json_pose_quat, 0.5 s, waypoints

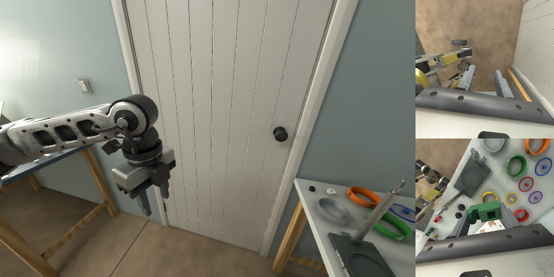R 395 -415 278, 1 -1 -100, 76 -65 1, 61. L 319 200 201, 0 0 -100, 96 -27 0, 43. Base. Camera 129 24 476, 87 23 -44, 26 -97 0
{"right": {"position": [0.395, -0.415, 0.278], "rotation": [0.005, 0.908, 0.419, 0.001], "gripper": 0.061}, "left": {"position": [0.319, 0.200, 0.201], "rotation": [0.000, 0.796, 0.605, -0.001], "gripper": 0.043}, "base": [0.000, 0.000, 0.000]}

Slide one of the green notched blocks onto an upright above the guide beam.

{"right": {"position": [0.365, -0.380, 0.302], "rotation": [0.001, 0.902, 0.432, 0.000], "gripper": 0.051}}
